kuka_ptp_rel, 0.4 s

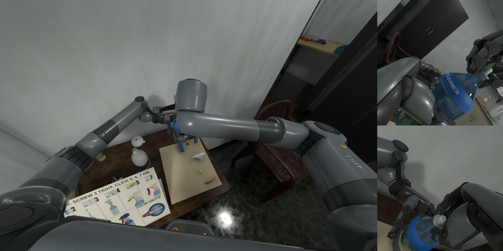R joints 65 34 -63 124 34 -93 78, 499 77 439, 10 4 -99, 96 25 11, 15, tips 17 30 123, 25 64 124, 6 58 124, -14 43 56. L joints 36 43 -33 74 142 -81 -2, 506 81 357, -76 -65 -3, -66 76 1, 96, tips 17 13 122, 29 -105 124, 6 -107 125, -18 -107 121. Torso joints 820. Base. Head 6 49. Camera 129 8 803, 66 7 -75, 10 -100 0

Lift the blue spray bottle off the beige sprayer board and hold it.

R: PTP_REL {A1 -0.03, A2 0.03, A3 0.01, A4 -0.11, A5 0.03, A6 0.13, A7 -0.08}
R: GRIP(0.2)
L: PTP_REL {A1 -1.38, A2 0.40, A3 -0.29, A4 3.31, A5 -0.23, A6 2.20, A7 0.57}
